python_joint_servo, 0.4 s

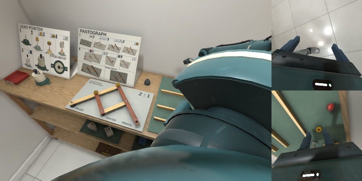R joints 87 106 -121 77 101 -57 -43, 188 -680 897, 0 1 -100, 19 -98 -1, 40. L joints 28 6 -118 30 65 -59 138, 200 254 547, -31 48 -82, 92 -6 -39, 110. Torso joints 498. Base. Head -48 46. Camera 82 -60 1426, 46 -52 -72, -75 -66 0
right.servo_j([1.514, 1.843, -2.117, 1.343, 1.756, -0.996, -0.752])
right.gripper.move(0.040)
left.servo_j([0.493, 0.107, -2.064, 0.529, 1.142, -1.029, 2.407])
left.gripper.move(0.110)
torso.move(0.498)
base.move(0.000, 0.000, 0.000)
head.move(-0.846, 0.810)

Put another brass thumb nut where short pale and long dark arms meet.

right.servo_j([1.513, 1.818, -2.169, 1.319, 1.787, -0.944, -0.780])
left.servo_j([0.493, 0.107, -2.065, 0.530, 1.142, -1.029, 2.408])
